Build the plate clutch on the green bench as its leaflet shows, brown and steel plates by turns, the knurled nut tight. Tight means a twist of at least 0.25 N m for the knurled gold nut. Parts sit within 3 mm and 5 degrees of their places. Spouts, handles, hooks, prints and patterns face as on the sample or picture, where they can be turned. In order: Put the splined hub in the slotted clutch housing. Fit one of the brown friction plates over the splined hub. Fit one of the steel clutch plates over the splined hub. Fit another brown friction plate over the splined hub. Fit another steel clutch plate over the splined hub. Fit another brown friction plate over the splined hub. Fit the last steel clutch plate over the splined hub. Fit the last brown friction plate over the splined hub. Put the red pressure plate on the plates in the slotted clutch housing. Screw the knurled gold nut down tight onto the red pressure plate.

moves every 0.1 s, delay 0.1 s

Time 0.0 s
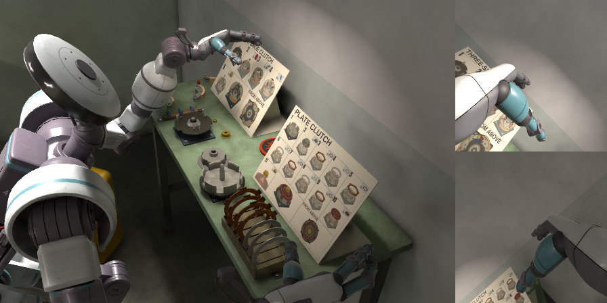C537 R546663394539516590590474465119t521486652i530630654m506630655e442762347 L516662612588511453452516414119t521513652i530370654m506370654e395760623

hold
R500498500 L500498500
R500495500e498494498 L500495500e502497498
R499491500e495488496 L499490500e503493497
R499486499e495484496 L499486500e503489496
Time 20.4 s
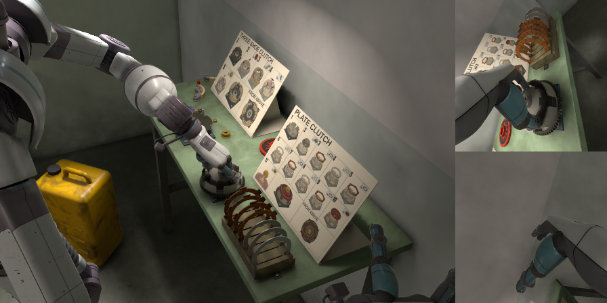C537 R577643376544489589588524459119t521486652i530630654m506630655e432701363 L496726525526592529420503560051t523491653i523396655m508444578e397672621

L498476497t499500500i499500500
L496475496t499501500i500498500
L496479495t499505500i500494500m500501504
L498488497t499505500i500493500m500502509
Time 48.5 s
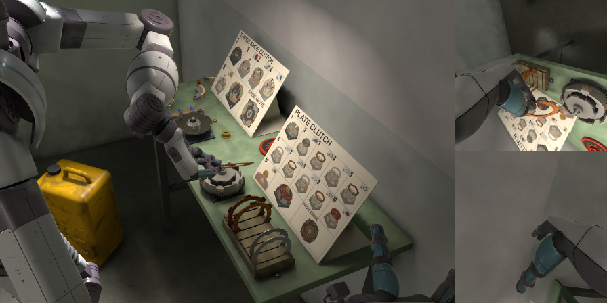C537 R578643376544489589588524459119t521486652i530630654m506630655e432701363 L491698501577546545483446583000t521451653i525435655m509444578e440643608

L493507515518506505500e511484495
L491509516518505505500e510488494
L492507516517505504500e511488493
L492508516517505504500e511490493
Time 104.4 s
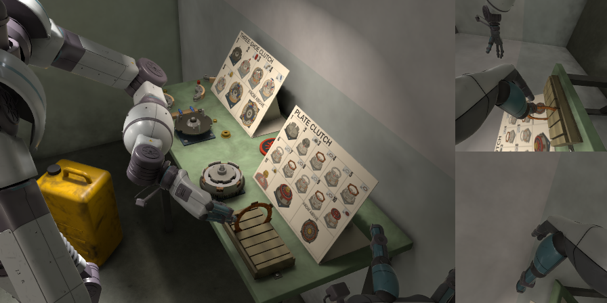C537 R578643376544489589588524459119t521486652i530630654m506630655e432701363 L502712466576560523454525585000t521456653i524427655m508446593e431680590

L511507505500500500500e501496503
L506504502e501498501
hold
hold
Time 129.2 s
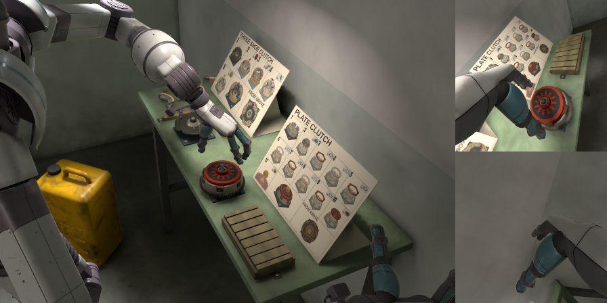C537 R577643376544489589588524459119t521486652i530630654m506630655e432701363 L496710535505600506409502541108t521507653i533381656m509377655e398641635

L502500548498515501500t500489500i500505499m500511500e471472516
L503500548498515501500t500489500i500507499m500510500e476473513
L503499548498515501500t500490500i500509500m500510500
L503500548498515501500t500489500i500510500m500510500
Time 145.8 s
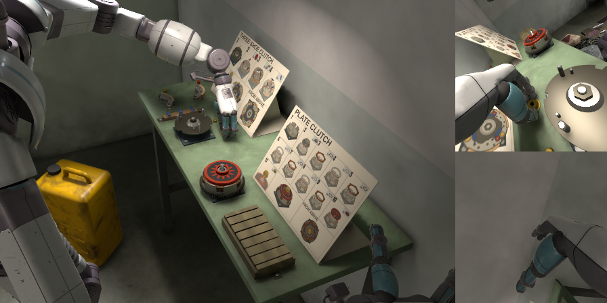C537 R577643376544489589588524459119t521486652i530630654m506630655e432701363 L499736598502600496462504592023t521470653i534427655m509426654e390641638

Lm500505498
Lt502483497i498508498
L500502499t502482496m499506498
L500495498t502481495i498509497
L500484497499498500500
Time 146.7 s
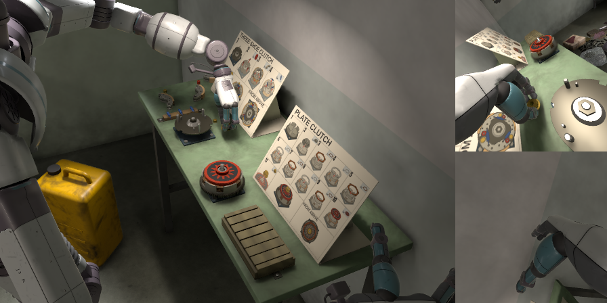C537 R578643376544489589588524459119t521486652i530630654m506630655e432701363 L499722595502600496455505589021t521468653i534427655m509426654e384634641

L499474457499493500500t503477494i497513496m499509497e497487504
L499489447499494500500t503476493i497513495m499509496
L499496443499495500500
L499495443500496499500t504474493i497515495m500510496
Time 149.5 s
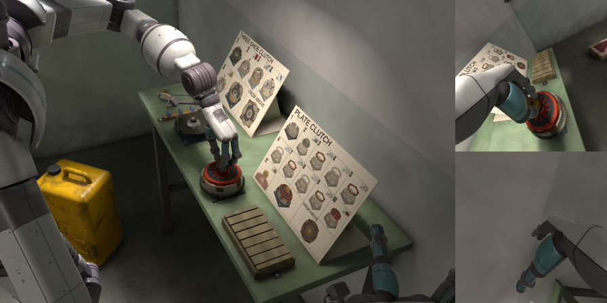C537 R578643376544489589588524459119t521486652i530630654m506630655e432701363 L496712525504600496434506575020t521466653i535427655m508426654e405637633

L502502499
hold
L500501499
L499501499
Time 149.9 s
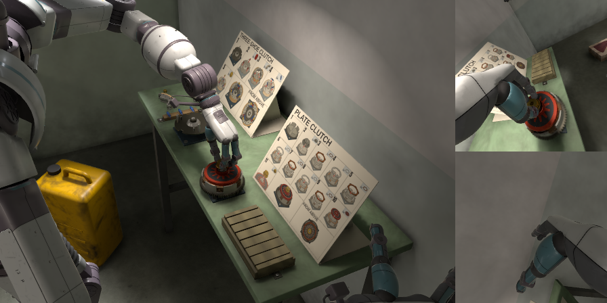C537 R577643376544489589588524459119t521486652i530630654m506630655e432701363 L496713525504600496434506575020t521466653i535427655m509426654e406638633

L498501500
L499501501
L500501502
L501501502
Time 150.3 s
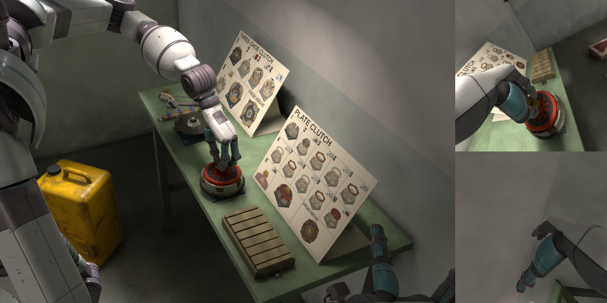C537 R578643376544489589588524459119t521486652i530630654m506630655e432701363 L496713525504600496434506575020t521466653i535427655m509426654e405638633

L502501501
L501502500i495522491
L501503500
L500503500
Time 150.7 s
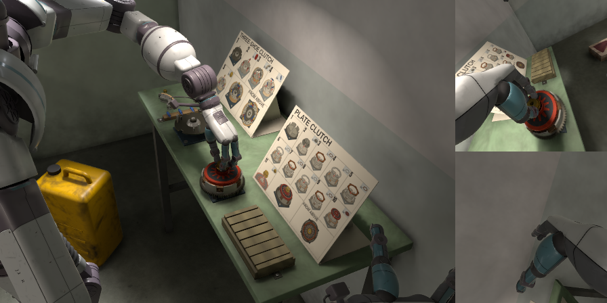C537 R577643376544489589588524459119t521486652i530630654m506630655e432701363 L496714525504600496434506575019t521466653i535428655m509426654e405638633

L500503500
hold
hold
hold
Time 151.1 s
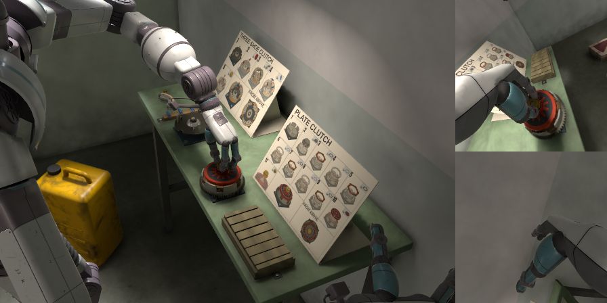C537 R577643376544489589588524459119t521486652i530630654m506630655e432701363 L496715525504600496434506575019t521466653i536428655m509426654e405639633

L501503500t504472491i495517493m500511495
L501504500501500500500t501490498i498506498m500504499
L504503497503500502500t500501500i501500500m499500500e512497496
L508503494504500504500i501499500m500499500
L515503495503501503500
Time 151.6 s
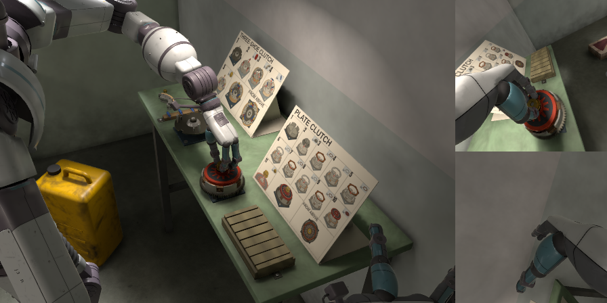C537 R577643376544489589588524459119t521486652i530630654m506630655e432701363 L497715524501600499434502575024t521472654i536427655m508428653e410638631

L520502497t500497499i500498500m500496501
L521501494501500500500t499495499i500497500m500496501
L517500489t500494498i499492500m500492500
L510500483t502495498i499487500m500490500
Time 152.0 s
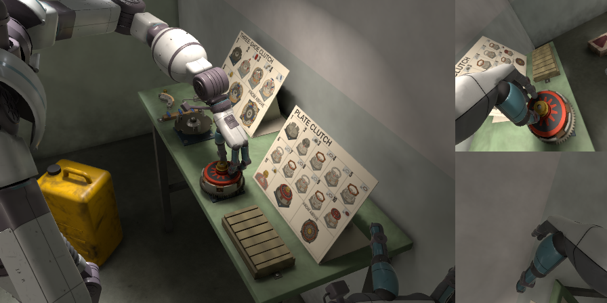C537 R578643376544489589588524459119t521486652i530630654m506630655e432701363 L504716523500600501434499575036t518478654i536423655m509421654e416638628

L503500480t504495499i498489500m500491500
L494500481t507494500
L487500484t510495500
L481501491t513499501
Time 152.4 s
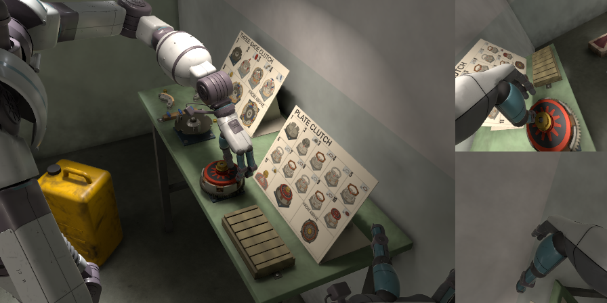C537 R578643376544489589588524459119t521486652i530630654m506630655e432701363 L505715516500600501435500576035t516467651i534412655m509412654e419640625

L479502499t512505502
L482502508t508509502
L488502515t503512502e485495510
L497502518t498513502e488493509
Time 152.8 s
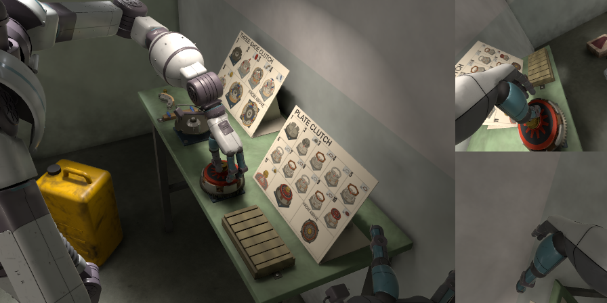C537 R577643375544489589588524459119t521486652i530630654m506630655e432701363 L498716518501600501434500575034t531466652i534412655m509412654e415640628

L504502519t494513502e491494506
L512502514t493509501e498496502
L517500508t491504501
L518501499t490498500
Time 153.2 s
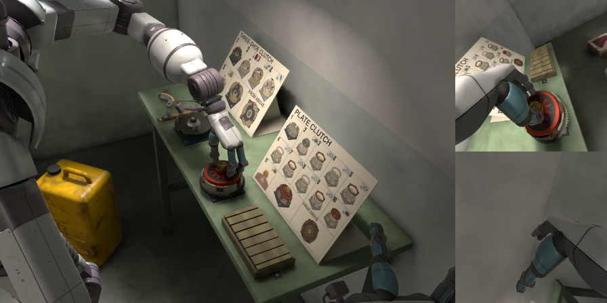C537 R577643376544489589588524459119t521486652i530630654m506630655e432701363 L501716524500600501434500575052t527484654i534412655m509412654e413638629

L516501492t491494500
L510501485t494490499
L504500482t499488499
L496500481t504487499
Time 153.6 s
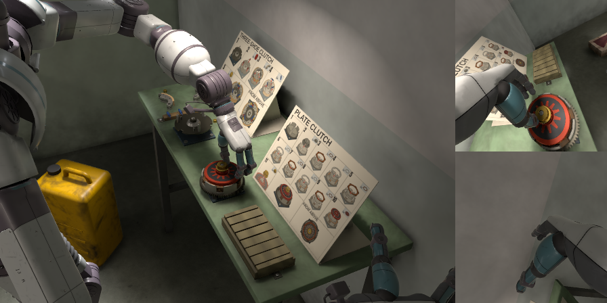C537 R578643376544489589588524459119t521486652i530630654m506630655e432701363 L506716520500600501434499575050t512482653i534412655m509412654e418639626

L488500483t509488500
L482501490t513492500
L479502498t513499501
L481502508t512507502
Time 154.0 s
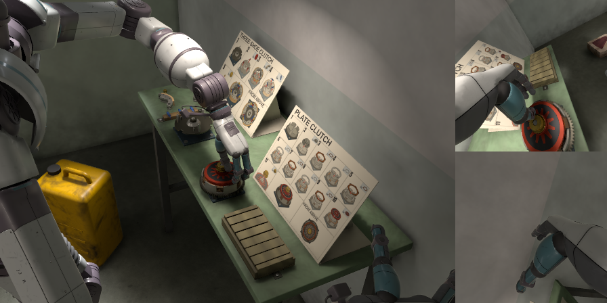C537 R578643375544489589588524459119t521486652i530630654m506630655e432701363 L501716515500600501435499576028t519461651i534412655m509412654e418640626

L486502515t508512503e484495510
L496503519t503516503e487493509
L504503520t497518503
L512504516t493518502
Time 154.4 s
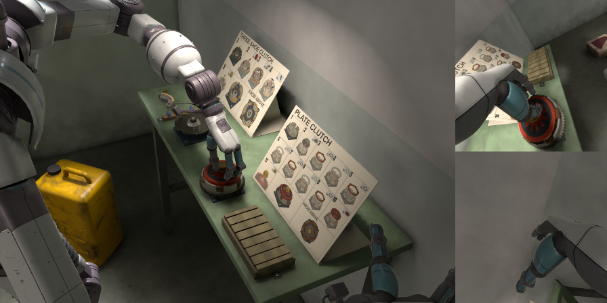C537 R577643376544489589588524459119t521486652i530630654m506630655e432701363 L498716521500600501434500575038t535470653i534412655m509412654e413638629

L518503510t488513501
L519501500
L517501492t490497500
L510500485t493492499
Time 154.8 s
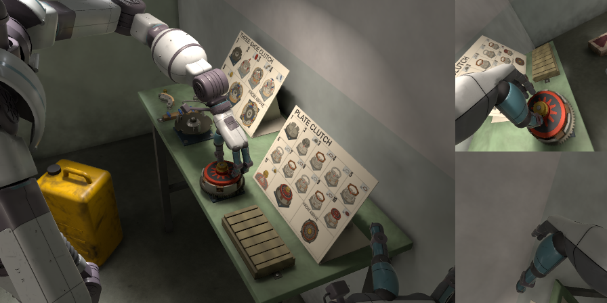C537 R578643376544489589588524459119t521486652i530630654m506630655e432701363 L504717523500600501434499575057t522489654i534412655m509412654e416638627

L504500482t496487499
L496501481t501485499
L489500483t507484500
L482500489t513486500
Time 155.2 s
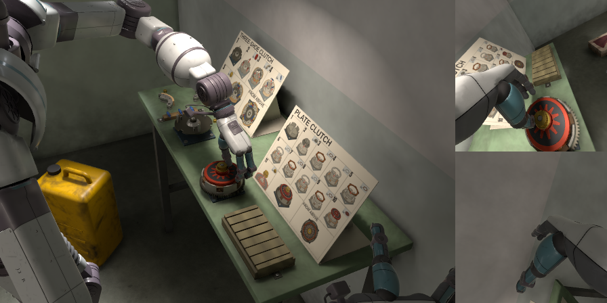C537 R578643376544489589588524459119t521486652i530630654m506630655e432701363 L505717517501600501435499576044t506476651i534412655m509412654e419640625

L478501496t515491501e490501506
L479502505t515501502e486498509
L485502513t514510503
L494503518t512517504
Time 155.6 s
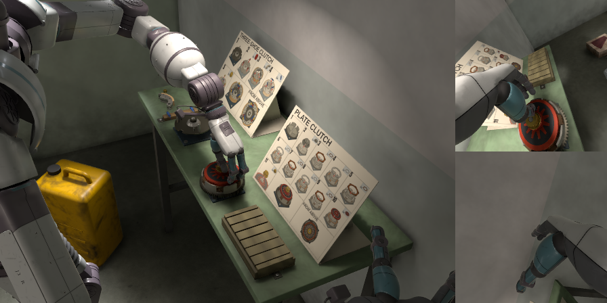C537 R577643375544489589588524459119t521486652i530630654m506630655e432701363 L498716517501600501435500576021t522454649i534412655m509412654e415639627

L502504521t507524505
L508504518t502532507
L511504514t495539508
L513504508t493544507
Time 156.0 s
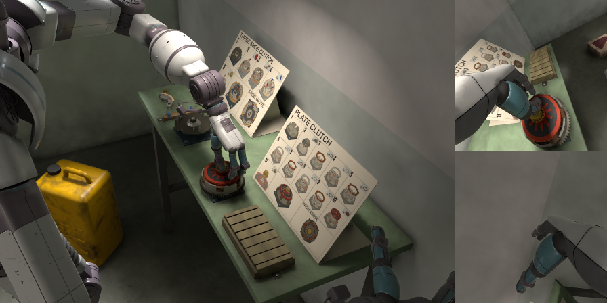C537 R577643375544489589588524459119t521486652i530630654m506630655e432701363 L501716520500600500434500575020t540452648i534412655m509412654e415638628

L514505503t487547506
L510506498t483546503
L504507495t478542501
L496507495t476537500
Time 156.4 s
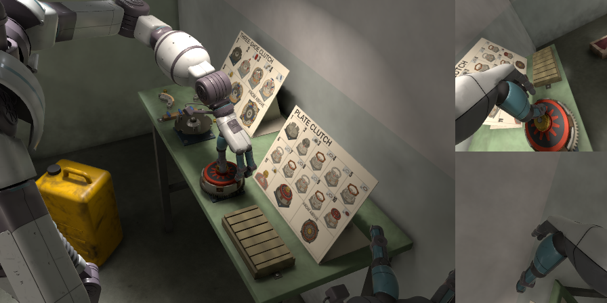C537 R578643375544489589588524459119t521486652i530630654m506630655e432701363 L505716516500600500433500574041t540473652i534412655m509412654e419640625

L489507497t473532499
L483507502t474529497e492500506
L481506509t476528496
L483505517t479528496
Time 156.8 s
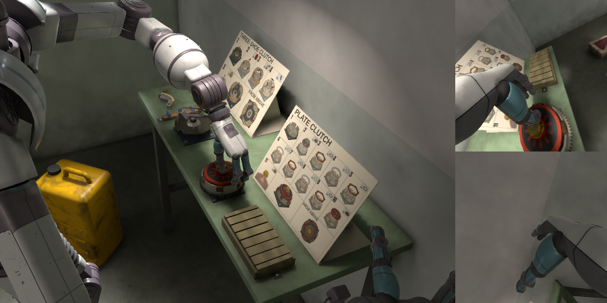C537 R578644375544489589588524459119t521486652i530630654m506630655e432701363 L501716513500600501434500575040t520472652i534412655m509412654e419640625

R499497503500500500500 L487505524
L493504530t485535498
L497504534500499500500t485538499
L498503533501492500500t482537499
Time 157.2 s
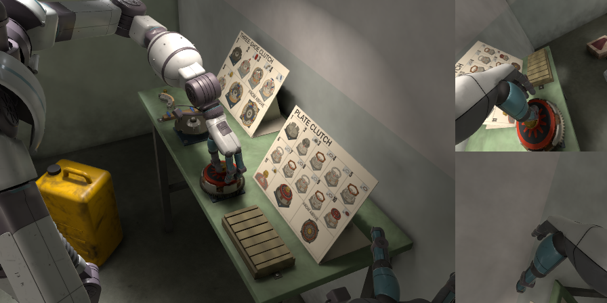C537 R577643374544488589588524459119t521486652i530630654m506630655e432701363 L497716518501600500434501575032t528464651i534412655m509412654e413639629

L497504530501484500500t477535499
L497502514499475500500t494502499
L498500502500467500500t511481502
R500502496 L499499496501462500500t513477502e501525491
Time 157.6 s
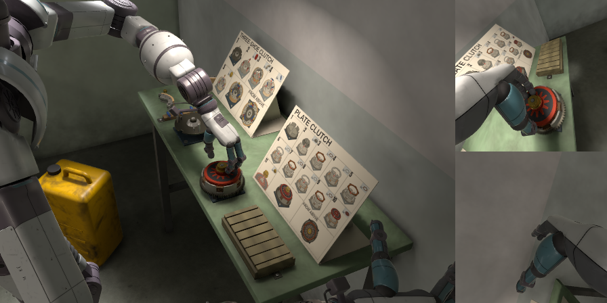C537 R578643377544489589588524459119t521486652i530630654m506630655e433701364 L496717527500600500412500548057t512489652i534412655m509412654e406644631

L500499496501456499500t509483501e509528485
L501499499501451499500t504492500e517533477
L500501501501448499500t502497500
L500501501501450499500e530536465
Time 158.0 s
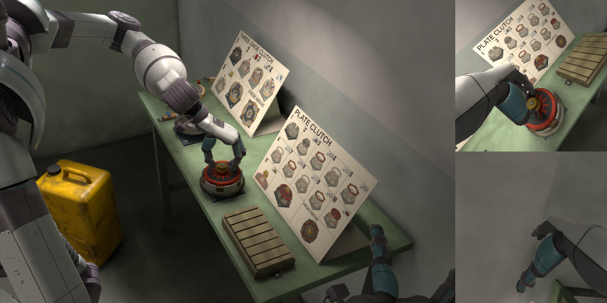C537 R577643376544489589588524459119t521486652i530630654m506630655e432701363 L496716526500600499402500482040t521473653i534412655m509412654e411657622

L499501499502467499500
hold
L499499498502498500500
L499500500
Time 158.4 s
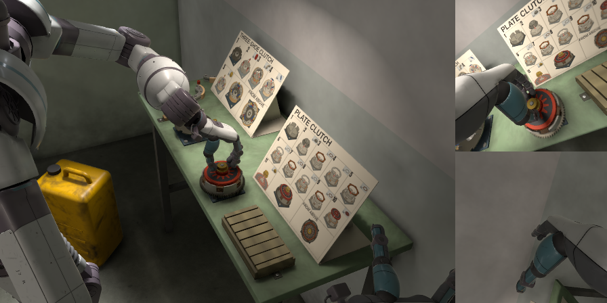C537 R578643375544489589588524459119t521486652i530630654m506630655e432701363 L496716526501600500411501454040t521472653i534412655m509412654e417663616

hold
hold
hold
hold
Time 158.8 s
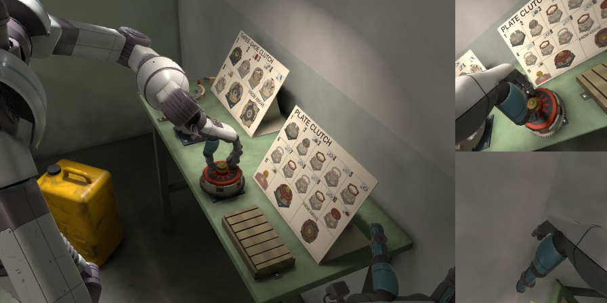C537 R578643376544489589588524459119t521486652i530630654m506630655e432701363 L496716526501600501411501454040t521472653i534412655m509412654e417663616

Lt500499500i500502500m500501500
Lt500496500i500506500m500505500
Lt500496500
Lt500496500i500506500m500505500
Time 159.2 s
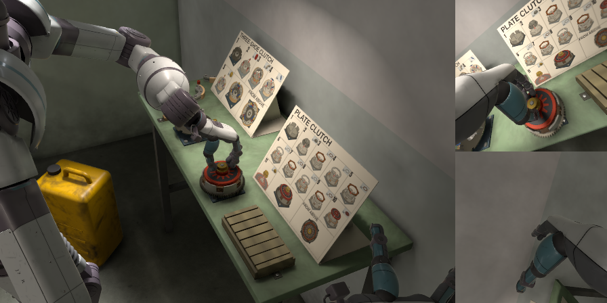C537 R577643376544489589588524459119t521486652i530630654m506630655e432701363 L496716526501600501411501455033t521469653i534417655m509416654e417663616

Lt500496500i500506500m500505500
Lt500501500i500506500m500505500
Li500506500m500505500
Li500501500m500505500
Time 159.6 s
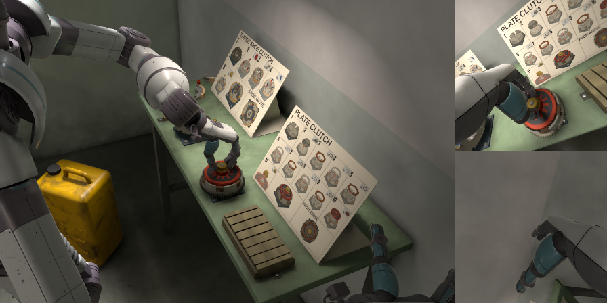C537 R577643376544489589588524459119t521486652i530630654m506630655e432701363 L496716526501600501411501455027t521469653i534423655m509422654e417663616

Lm500505500
Lt501493499i499505499m500503499
Lt502479495i498512497m500508496
Lt503467490i497518494m499514493
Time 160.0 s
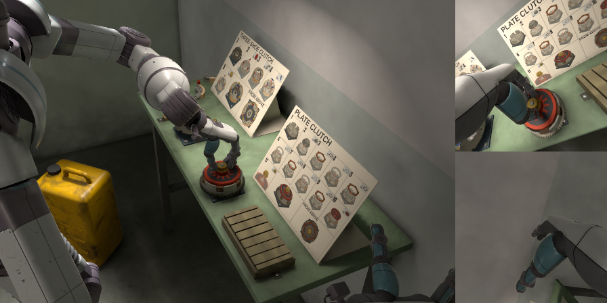C537 R578643376544489589588524459119t521486652i530630654m506630655e432701363 L496716526501600501411501455024t522468653i534425655m509423655e417663616

Lt503468489m499515492
L500500500499500501500t503471491i497516494m499515493
L500500500499501501500t503470490
L500501500499511501500m500516492
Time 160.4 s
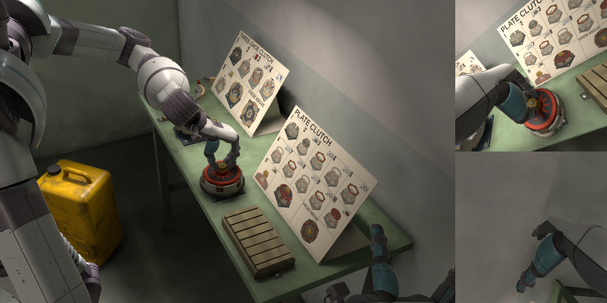C537 R577643376544489589588524459119t521486652i530630654m506630655e432701363 L496716526500600500411500455022t521467653i534425655m508423655e417663616

L500501500499522501500t503469489
L500502499499528501500t503466488i497518493m500517492e483480521
L501502497499530500500t500466488
L501502496498530500500t498467488i497520492m499515493
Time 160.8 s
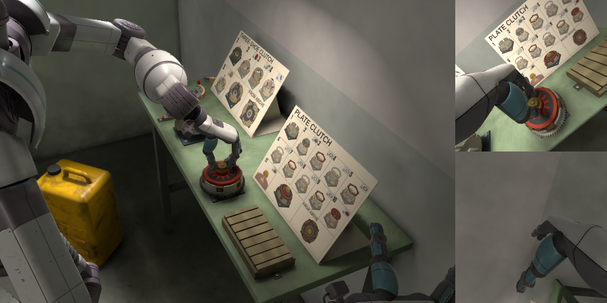C537 R577643376544489589588524459119t521486652i530630654m506630655e432701363 L496716527500600501401500488022t526466653i534424655m508425654e411656623

L500503495498530500500m500514493
L499503495499530500500e490480514
L499503495499531501500t496466488m501512494
L498504494498531501500
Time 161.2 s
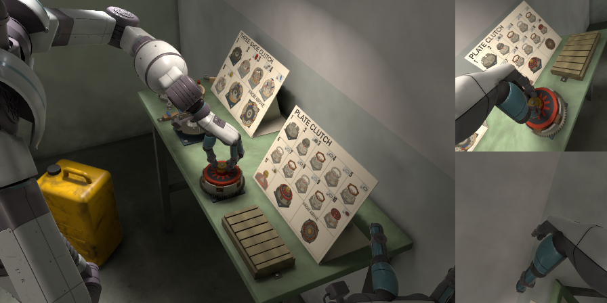C537 R577643376544489589588524459119t521486652i530630654m506630655e432701363 L497717527501600501404500529021t527466653i534424655m508426654e407648629

L497504494498531501500
L496503494499530501500t494466488
L496503494499530502500
L496503494499531502500
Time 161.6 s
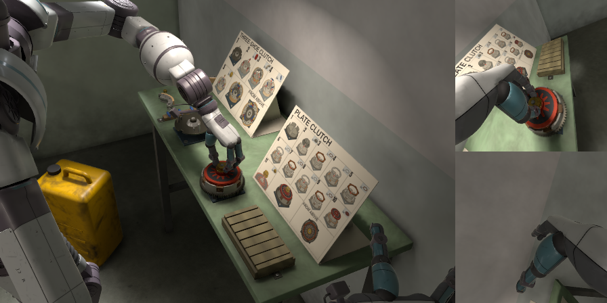C537 R578643376544489589588524459119t521486652i530630654m506630655e432701363 L497717526501600501424500565021t527466653i534424655m508427653e408640631

L495503495499531502500e514481498
L495503495499531502500t493466488m500511495
L494503496499531502500
L493503496499531502500t492467487
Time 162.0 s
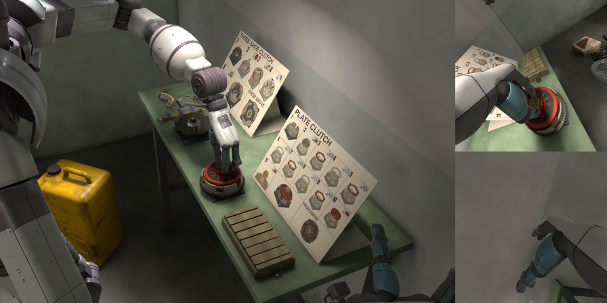C537 R578643376544489589588524459119t521486652i530630654m506630655e432701363 L498717526501600500457501590017t517463652i534423655m508429653e413634630

L492503496500530502500t508466488i496524493m500513494
L491502497500520502500
hold
Lt515473491i497525491m500507498
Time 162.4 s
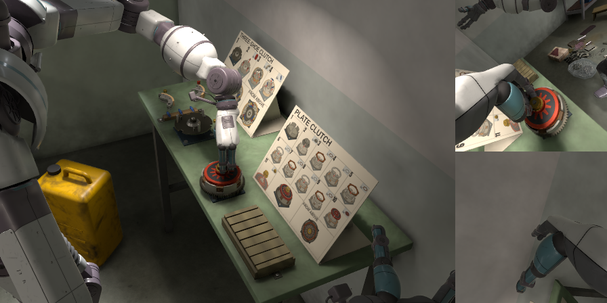C537 R578644376544489589588524459119t521486652i530630654m506630655e432701363 L498716525501600499483501598004t509454649i533424656m508437649e417636627

hold
Lt511479494i498520494m499506498
L490503499t504493498i498507498m499502498
L490502499t500500499i499499500m500499499
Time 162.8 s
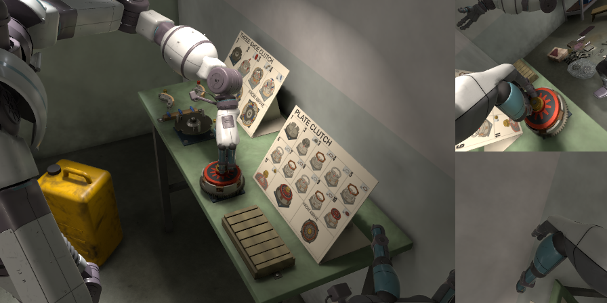C537 R578644376544489589588524459119t521486652i530630654m506630655e432701363 L498716525501600499483501598004t508455650i534424657m508438650e417636627

L492501500t501500499m500498499
L494500499t502500500i499499500
L494500499t502501500i499499499m500498500
Lt502503500i499498499m501496500
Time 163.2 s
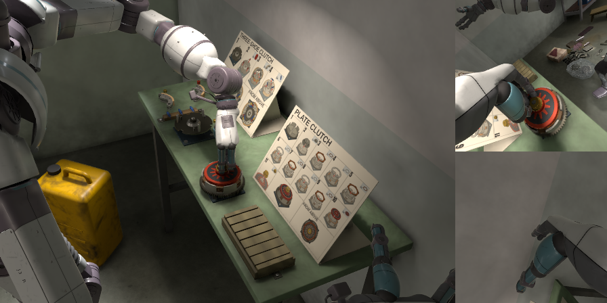C537 R578643376544489589588524459119t521486652i530630654m506630655e432701363 L498716525500600499483501599008t508456649i533421657m508436650e417636627

Lt506509502i499494498m501487502
L494500498500498501500t511515504i500491498m502479504
L495501499501486501500t513519504i501491499m502474505e493493506
L498501500501473500500t514515502i501496500e485498509
